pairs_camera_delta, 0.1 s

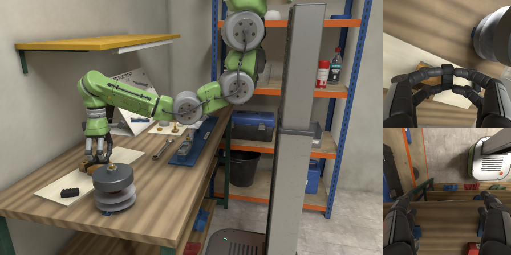R 279 -161 1650, 1 94 34, -25 34 -91, 126, tips 18 -74 147, 18 74 147, -18 74 147, -18 -74 147. L -305 111 952, 3 97 23, -2 23 -97, 16, tips 18 17 130, 18 -15 130, -18 -16 130, -18 17 131. Base. Camera 505, -1 -94 -35

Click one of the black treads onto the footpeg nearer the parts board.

R: position x=+0 y=+0 z=+0 rotation rx=+0.0 ry=+0.0 rz=+0.1 index index_x=+0 index_y=+0 index_z=+0 middle middle_x=+0 middle_y=+0 middle_z=+0 | L: position x=+36 y=-15 z=+40 rotation rx=+1.3 ry=+20.9 rz=+5.1 grip=-15 thumb thumb_x=+0 thumb_y=-6 thumb_z=-4 index index_x=+0 index_y=+11 index_z=-5 middle middle_x=+0 middle_y=+10 middle_z=-6 ring ring_x=+0 ring_y=-12 ring_z=-7 | base forward=+0 left=+0 turn_left=+0.0
